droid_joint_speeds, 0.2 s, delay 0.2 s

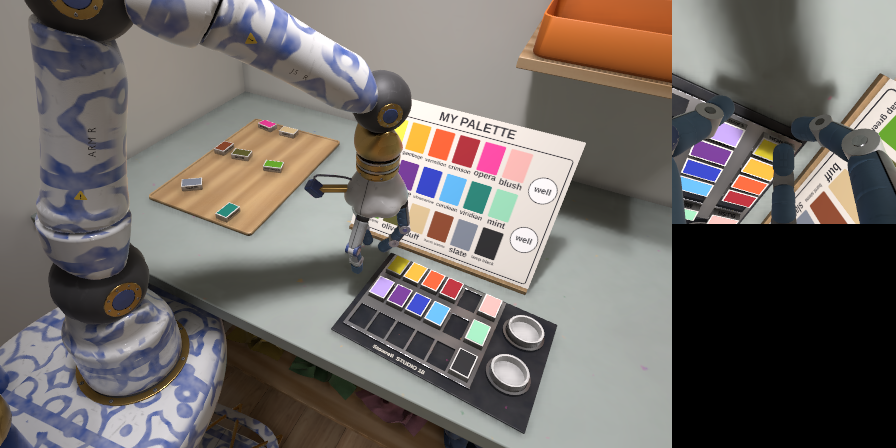R joints 18 8 -33 115 8 55 -45, 326 -282 54, 8 -3 -100, 98 -17 8, 39, tips 0 -52 148, 14 8 147, -13 7 146. Torso joints 372. Base. Camera -199 -407 540, 72 26 -64, 37 -93 4

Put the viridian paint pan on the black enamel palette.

[-0.35, -0.33, 0.32, 0.33, -0.23, -0.02, 0.81, 0.73, 0.000, 0.000, 0.000, 0.000, 0.000, 0.000, 0.000, 0.000, 0.000, 0.000, 0.000, 0.000, 0.00]
